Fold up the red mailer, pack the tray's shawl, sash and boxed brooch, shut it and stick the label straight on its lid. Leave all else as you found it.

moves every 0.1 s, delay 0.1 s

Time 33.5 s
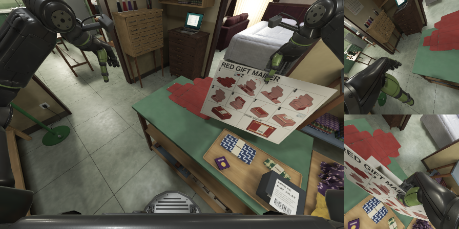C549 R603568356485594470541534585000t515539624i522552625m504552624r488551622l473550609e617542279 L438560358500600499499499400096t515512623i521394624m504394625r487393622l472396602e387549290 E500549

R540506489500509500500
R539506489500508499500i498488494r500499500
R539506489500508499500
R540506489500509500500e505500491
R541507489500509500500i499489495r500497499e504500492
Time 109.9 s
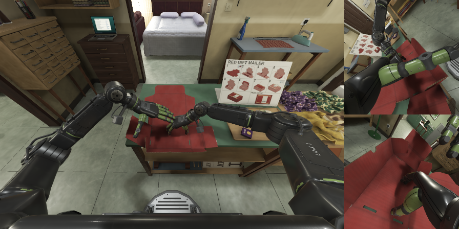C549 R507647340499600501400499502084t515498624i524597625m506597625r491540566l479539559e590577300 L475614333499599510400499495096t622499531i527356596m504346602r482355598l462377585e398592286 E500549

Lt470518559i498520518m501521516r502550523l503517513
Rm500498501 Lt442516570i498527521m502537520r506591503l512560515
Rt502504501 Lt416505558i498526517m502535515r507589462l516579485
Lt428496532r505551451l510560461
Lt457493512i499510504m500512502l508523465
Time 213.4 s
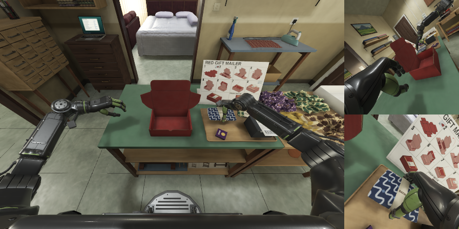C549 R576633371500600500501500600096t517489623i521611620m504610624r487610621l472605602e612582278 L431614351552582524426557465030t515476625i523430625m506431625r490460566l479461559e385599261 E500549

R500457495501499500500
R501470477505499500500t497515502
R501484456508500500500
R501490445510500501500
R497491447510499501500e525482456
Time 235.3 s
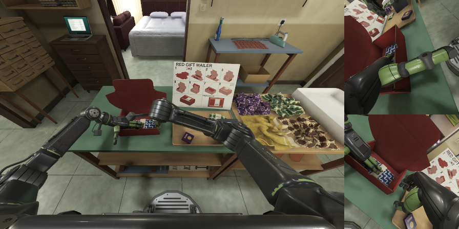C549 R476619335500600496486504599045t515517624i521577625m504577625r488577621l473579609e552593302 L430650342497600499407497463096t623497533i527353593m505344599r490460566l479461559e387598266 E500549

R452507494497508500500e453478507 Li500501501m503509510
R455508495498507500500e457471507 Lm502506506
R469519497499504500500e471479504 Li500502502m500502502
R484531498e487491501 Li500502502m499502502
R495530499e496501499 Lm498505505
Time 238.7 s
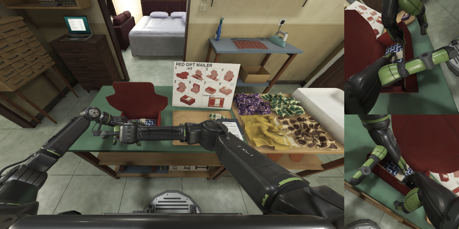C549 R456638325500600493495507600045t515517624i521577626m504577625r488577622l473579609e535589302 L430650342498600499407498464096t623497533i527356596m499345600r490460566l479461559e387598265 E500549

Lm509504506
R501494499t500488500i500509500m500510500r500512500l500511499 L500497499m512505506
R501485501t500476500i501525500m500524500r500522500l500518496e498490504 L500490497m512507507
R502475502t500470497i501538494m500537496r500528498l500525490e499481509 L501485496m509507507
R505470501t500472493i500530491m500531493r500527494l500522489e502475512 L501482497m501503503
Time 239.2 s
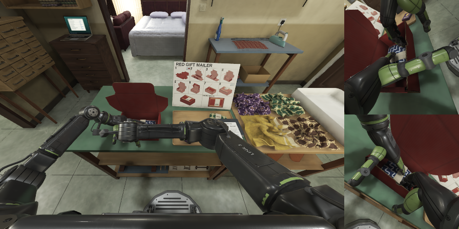C549 R456633326500600493495507600090t515495624i521601625m504599625r487599622l472597605e535585304 L430647341497600499407497463096t623497533i527356596m514351607r490460566l479461559e386597265 E500549

R508467499t500482493i500516493m500517495r500518494e504472513 L497476496m493497497
R509466499i500505497m500506497r500510496l499508494e505470512 L488467493500501500500m492495495
R518474500500498500500i500501499r500504498e515479510 L483462490m494496495
R536484502502495500500e537489509 L481460490501501499500m497498497
R550492503503492500500e553496507 L479464492502500496500
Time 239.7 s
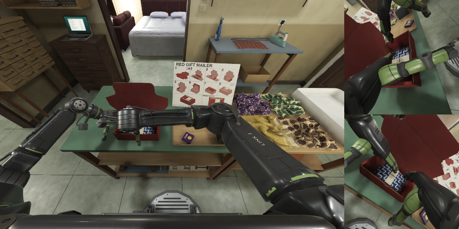C549 R465619326501600495491505599096t515477617i521616618m504617619r487617615l472611597e545574310 L424631338498600499407498465096t623497533i527356596m505347602r490460566l479461559e380589262 E500549

R554494503503491501500l500503497e558498502 L475470496504496491500
R554495503502491501500e560497497 L472475498505493487500
R552494503502490500500e559500491 L469477499506493486500
R549496507502489500500e558500486 L469478498507493486500
R547498514501486500500e556494483 L470477498507492486500
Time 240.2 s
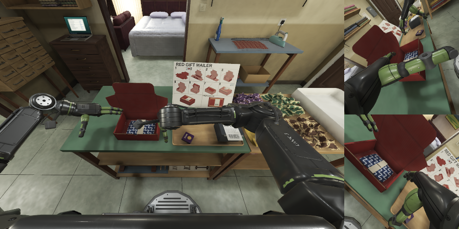C549 R493617329500600500473500596096t515477617i521616618m504617619r487618615l473611597e577573307 L408617338519598510413522456096t622497533i527356597m505347602r490460566l479461559e373583251 E500549

R545499519500484500500 L477481499505494489500
R544499521500484500500 L490491499502497495500
R543498522500484501500 L499497499
R543499522500484501500
R543499521500484500500
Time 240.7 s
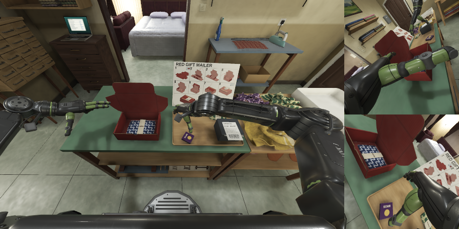C549 R516616341500600500446500584096t515477617i521616618m504617619r487618615l473611597e603568294 L402612338528595516418532452096t622497533i527356597m505347602r490460566l479461559e371581248 E500549

R543498521500484500500
R543498521501484500500
R544499522501484500500
R544501521501484500500e511495489
R543504518500485500500e507499492
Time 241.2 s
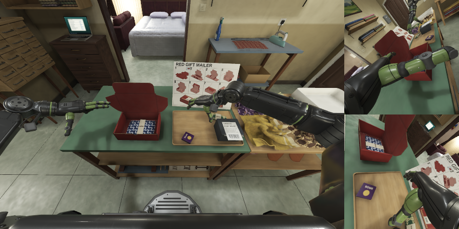C549 R539617353500600500423500564096t515477617i521616618m504617619r487618615l473611597e613564286 L402612338528595516418532452096t622497533i527356597m505347602r490460566l479461559e371581248 E500549

R543506517500485500500e504501495
R543506517500485500500e500504499
R543506517501486500500
R542506516501486500500
R542506517501486499500
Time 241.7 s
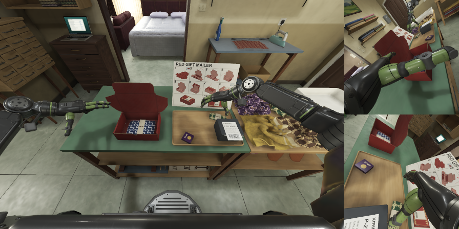C549 R562620362499600500409500542096t515477617i521616618m504617619r487618615l473611597e612567285 L402612338528595516418532452096t622497533i527356597m505347602r490460566l479461559e371581248 E500549

R542506517500486499500
R533505513500489499500
R516501506501494500500
R504499500
hold
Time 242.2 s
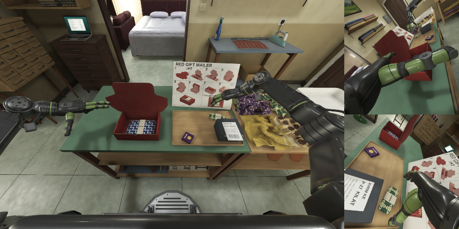C549 R575622368499600500404499527096t515477617i521616618m504617619r487618615l473611597e607568290 L402612338528595516418532452096t622497533i527356597m505347602r490460566l479461559e371581247 E500549

hold
hold
hold
L501500500
hold
hold
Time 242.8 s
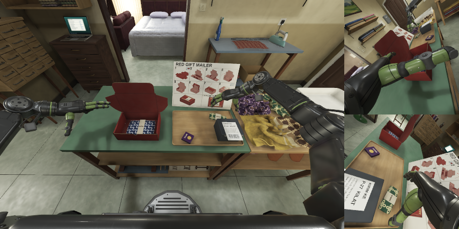C549 R575622368500600500404500527096t515477617i521616618m504617619r487618615l473611597e607568290 L402612338528595516418532452096t622497533i527356597m505347602r490460566l479461559e371581248 E500549

R501499499
hold
R500502499
R500515499 L501499499
R501529499
R501536499
R501535499e490513504
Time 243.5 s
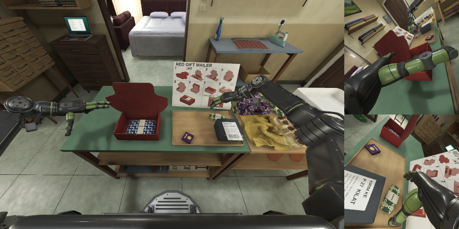C549 R575631368500600500404500527096t515477617i521616618m504617619r487618615l473611597e604573291 L402612338528595516418532452096t622497533i527356597m505347602r490460566l479461559e371581248 E500549

R501528499
R500520498500500499500
R500517499
R500515499
R501509499
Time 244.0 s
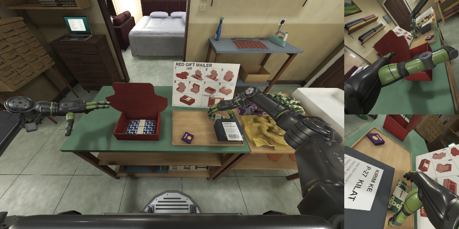C549 R575645368500600500404500527096t515477617i521616618m504617619r487618615l473611597e600578293 L402612338528595516418532452096t622497533i527356597m505347602r490460566l479461559e371581248 E500549

hold
hold
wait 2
Rt500505503i500495503m500495503r500495503l499490507
hold
Ri500495503m500495503r500495503
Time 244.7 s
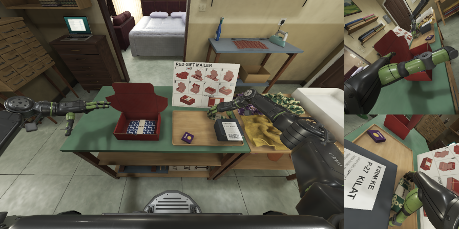C549 R575646368500600500404500527096t515479619i521615619m504614621r487615617l472606601e600578293 L402612338528595516418532452096t622497533i527356597m505347602r490460566l479461559e371581248 E500549

Rt500506503i500501499m500495503r500495503l500496502
Rt500506503r500495503l500496502
Rm500495503r500495502
Rt500506502m500501499r500495501l500502499
Ri500499501m500499500r500499500l500507496
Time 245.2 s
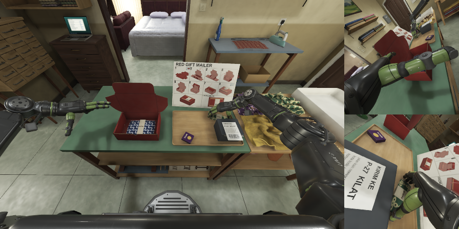C549 R575646368500600500404500527096t515486622i521615619m504609624r487608621l472598606e600578293 L402612338528595516418532452096t622498533i527356597m505347602r490460566l479461559e371582248 E500549

Rt500510503i500496502m500497500
Rt500515503i500493502m500495501
Rt500515503r500498501
Rt500514503i500496501m500494501r500497501
Rr500496501l500499501
Ri500496502
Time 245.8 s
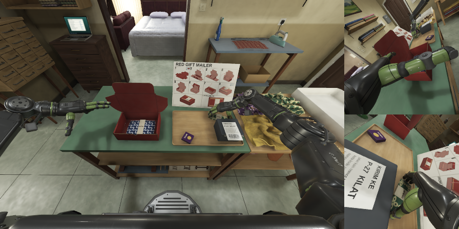C549 R575646368500600500404500527096t515489623i521611620m504610623r487609620l472604602e600578293 L402612338528595516418532452096t622498533i527356597m505347602r490460566l479461559e371582248 E500549

Rr501496501
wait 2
R500487499
R500474499
R500460499
R501453498
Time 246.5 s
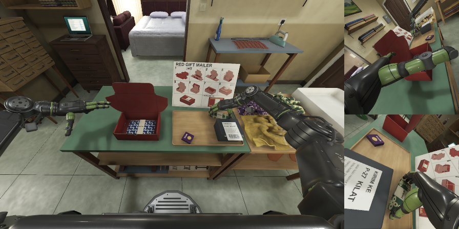C549 R575637368500600500404501527096t515489623i521611620m504610623r487609620l472604602e604574291 L402612338528595516418532452096t622498533i527356597m505347602r490460566l479461559e371581248 E500549

R501449499t498513503r500497501e511475497
R497452498
R479469492500499501500
R460487486500498501500
R450495482500497500500
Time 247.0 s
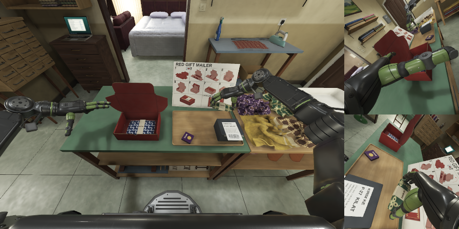C549 R566618365500600500403500526096t515489623i521611620m504610623r487609620l472604602e608566289 L402612338528595516418532452096t622498533i527356597m505347602r490460566l479461559e371582248 E500549

R450496482500497500500
R451496482500497501500e496499504
R451496482499497501500e493497507
R450496483500497500500
R450496483500497500500
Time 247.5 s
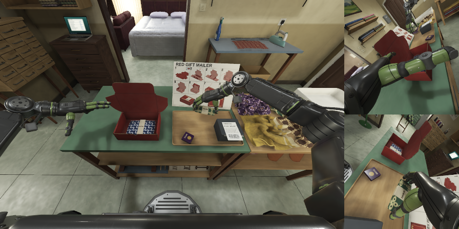C549 R539616356501600500402500521096t515489623i521611620m504610623r487609620l472604602e606566292 L402612338528595516418532452096t622498533i527356597m505347602r490460566l479461559e371582248 E500549

R451496483500497500500
R451496483500497501500
R452497486500498501500e479498516
R454499491500498500500
R455500493
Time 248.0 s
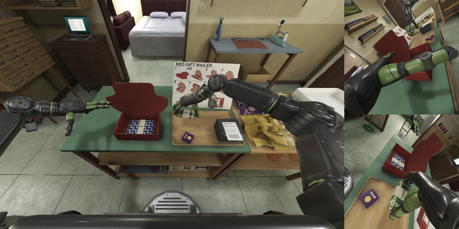C549 R513615349501600500401501516096t515489623i521611620m504610623r487609620l472604602e595566300 L403612338528595516418532452096t622498533i527356597m505347602r490460566l479461559e371582248 E500549

R454501493500499501500
R454500493500498501500
R455500493e466499515
R454500493501498500500e463498514
R454500494t499512503r500496501e461500512
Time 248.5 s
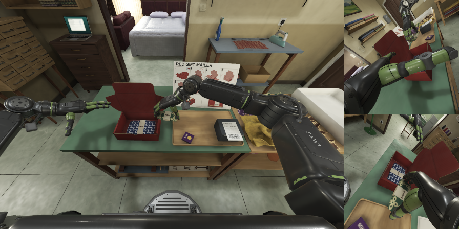C549 R487616345500600500401500513096t515489623i521611620m504610623r487609620l472604602e578566308 L403612338528595516418532452096t622498533i527356597m505347602r490460566l479461559e371581248 E500549

R452504497501498500500e456502510
R452508502500498501500e451505508
R451510504500498501500e449506504
R454510504501498500500
R472505502
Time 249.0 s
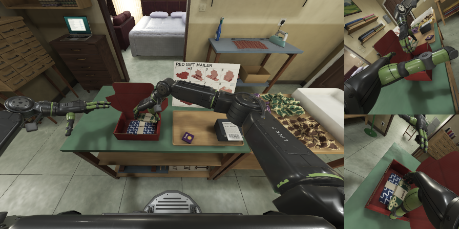C549 R461621346501600499400501509096t515488623i521611620m504610623r487609620l472604602e552568312 L403612338528595516418532452096t622498533i527356597m505347602r490460566l479461559e372581248 E500549

R491501499501499501500
hold
hold
hold
hold
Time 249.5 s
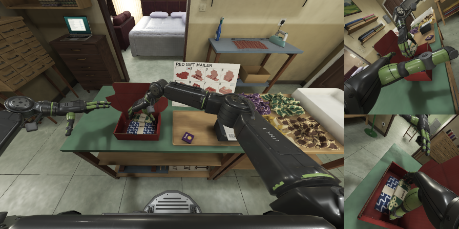C549 R458621346500600500400500509096t515488623i521611620m504610623r487609620l472604602e550569311 L403612338528595516418532452096t622498533i527356597m505347602r490460566l479461559e371581248 E500549

R500513501
R500528503500499500500
R499534503
R499532503500499500500
R500525502
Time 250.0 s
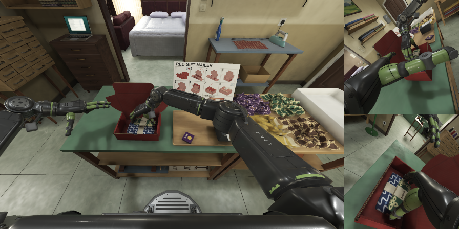C549 R458635348500600500400500507096t515488623i521611620m504610623r487609620l472604602e545576309 L403612338528595516418532452096t622498533i527356597m505347602r490460566l479461559e372581248 E500549

R501516500
R501512499
R501511498
R501507499501500500500
R501501499
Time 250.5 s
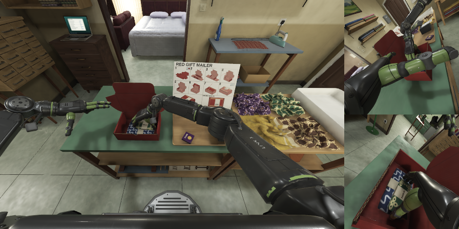C549 R458642348500600500400500507096t515488623i521611620m504610623r487609620l472604602e543581307 L403612338528595516418532452096t622498533i527356597m505347602r490460566l479461559e372581248 E500549

Rt498511502i499497501m501494501r501496501
hold
Rt499508502i500498501m501495501r501497501
Rt500503501i500499500m500499500r500499500
Rt500499500i500501499m500501499r500501499l500501499
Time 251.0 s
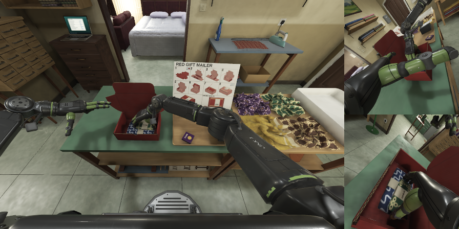C549 R458642348500600500400500507096t514487623i521611621m504610623r488609620l472604602e544581307 L403612338528595516418532452096t622498533i527356597m505347602r490460566l479461559e372581248 E500549

Rt500497499i500504498m500504498r500504498l500504498
Rt500495497i500506496m500506496r500505497
Rt501489493i500510494m500509494r500509494l500509493
Rt500490494i500505497m500506496
Rt498493496i500501500r500505497
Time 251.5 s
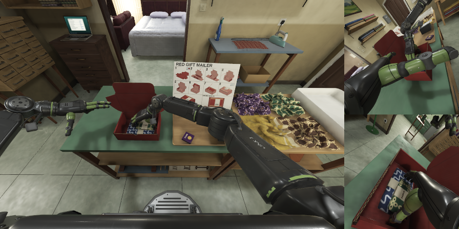C549 R458642348500600500400500507096t515477617i521620615m504619617r487618614l473609599e544581307 L403612338528595516418532452096t622498533i527356597m505347602r490460566l479461559e372581248 E500549

Rt500498498
Rt501499499
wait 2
R501498499
hold
R501497499e498496501
R501490498e500492503
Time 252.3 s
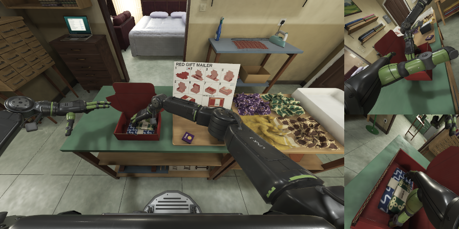C549 R458642348500600500400500507096t515475616i521618616m504619617r487620613l473610598e544580308 L403612338528595516418532452096t622498533i527356597m505347602r490460566l479461559e372581248 E500549

R501480498
R501472497
R501466496500501500500l500504497
R501464496
R501466496499501500500l499504497
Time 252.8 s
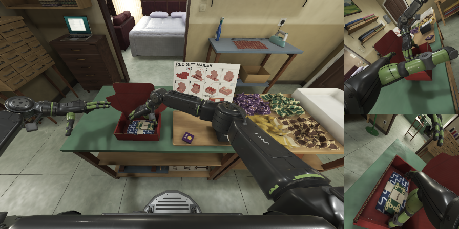C549 R458630348500600501400500508096t515475616i521618616m504619617r487620613l473612597e548572310 L403612338528595516418532452096t622498533i527356597m505347602r490460566l479461559e372581248 E500549

R501479497l499504497
hold
hold
hold
R520495493500504500500t500502502i500495504m500494504r500494504l500494505e524494502 Lt496507516i499516515m501521517
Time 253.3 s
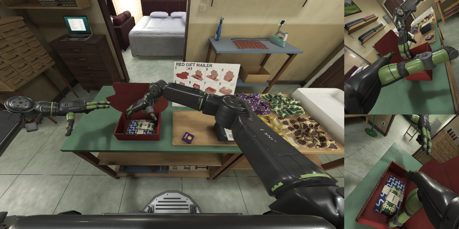C549 R458623347500600500400501508096t515475615i521618616m504619617r487620613l472615594e548570311 L403612338528595516418532452096t622498533i527356597m505347602r490460566l479461559e372581248 E500549

R540491488500508500500t500512507i500489507m500488507r500488507l500489508e548490502 Lt481514548i497557529m502559524
R551490486500509501500i500487507m500488507r500488507l500489508 Lt455514570i497554525
R550491486500509501500i500486505m500488504r500489504l500488507 Lt428504568i498538511
R550498486500510500500t500510503i500488503m500489502r500489502 Lt412489545i499517502m500511500
R549504487499510499500t500512502m500489500r500487501l500494503 Lt437486520i500513500m500511500
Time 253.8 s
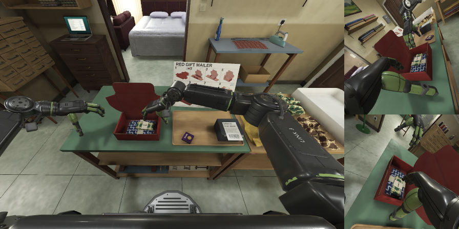C549 R481619341499600501403499525096t515488623i521600625m504602625r487603621l472599605e576566309 L403612338528595516418532452085t547511620i524415626m506406626r490460566l479461559e371581248 E500549

R550507487499510499500t500509501i500493500m500495500r500494500e545498483 Lt468486505i500510500m500511500
R549506487500510500500t500503500i500495500m500495500r500495500e544497480 Lt491489500m500512500
R550506487500510500500t500503500i500499500m500499500r500497500l500499501 Lt498490500m500512500
R551507486499511500500t500509501i500497501m500496500l500498501 Lt499490500m500505500
R550507487499511500500t500504500i500498500l500499500 Lt500490500m500505500
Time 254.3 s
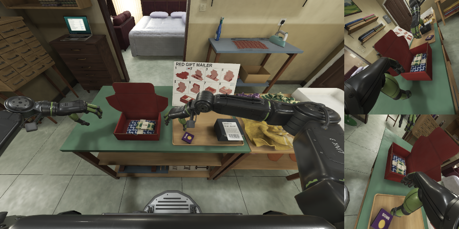C549 R508623334500600500410500544079t515500624i521594626m504594625r487593622l472596607e601566296 L403612338528595516418532452052t515491625i524425625m506423626r490460566l479461559e371581248 E500549

R546506488500509500500t500506501i500495500l500498501 Lt500490500
R528503492500505499500t500498500i500500499 Lt500498500i500503500m500505499
R510500497i500501500l500501500 Lt501488498i499508499m500508498r500500498l500499498
Ri500502500 Lt500496499i500502499m500501499r499500500l500499500
R500500500500500500500 Lt500499500i500497500m500497501r500500501l500500501
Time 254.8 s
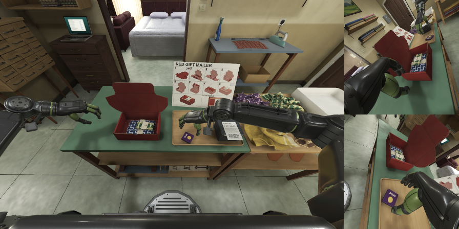C549 R521625331500600500414500551076t515501625i521592625m504592625r487593622l473593608e610566288 L402612338528595516418532452032t516478624i523431625m506430624r490460565l479461558e371582248 E500549

Lm500495501
hold
hold
L501498498
L501498498
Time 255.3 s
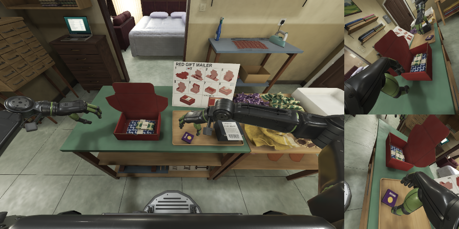C549 R521625331500600500414500551076t515501625i521592625m504592625r487593622l473593608e610566288 L402612338528595516418532452040t515481625i524426625m506426625r490460566l479461560e371581248 E500549

hold
hold
R501511499
R501523500500501500500
R501530500
R500528499500501500500e496510501
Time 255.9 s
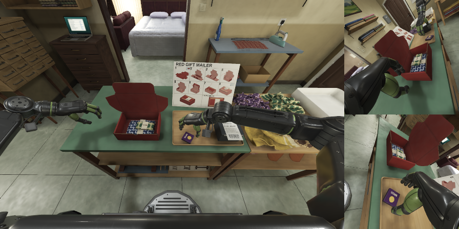C549 R521632332500600500415500552076t515501625i521592625m504592625r487593622l473593608e609570288 L403612338528595516418532452040t515481625i524426625m506426625r490460566l479461560e371581248 E500549

R501523499
R501518499
R501517499
R501515499
R501509499
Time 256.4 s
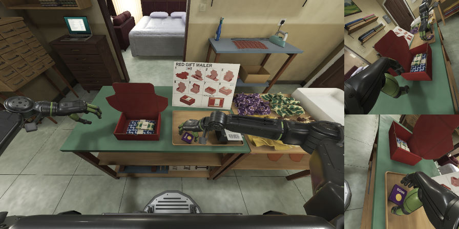C549 R520644331500600500415500553076t515501625i521592625m504592625r487593622l473593608e608575288 L403612338528595516418532452040t515481625i524426625m506426625r490460566l479461560e371581248 E500549

hold
hold
hold
Rt500504500i500495500m500495500r500495500l500495501
hold
Ri500495500m500495500r500495500l500495501
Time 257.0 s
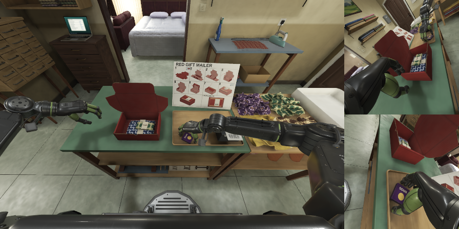C549 R521645331500600500415500553069t515504625i521588625m504589625r487589622l473586610e607575288 L403612338528595516418532452040t515481625i524426625m506426625r490460566l479461560e371581248 E500549

Rt500504500i500495500m500495500r500495500l499499499
Ri500495500m500495500r500495500l499502499
Rt500504500i500495500m500495500r500495500l499503498
Rt500504500i500495500m500495500r500495500l499503498
Rt500504500i500495500m499495500r500495500l499503498
